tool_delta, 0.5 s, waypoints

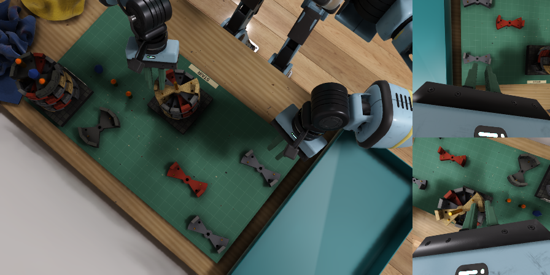R -127 922 302, -4 90 -44, -100 0 9, 18. L 159 919 137, -34 90 -27, -63 -1 78, 18. Base. Camera 1080, -1 98 18, 100 1 0

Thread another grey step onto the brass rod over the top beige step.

R456553453494500513500 L563499565501500499500 B500500500
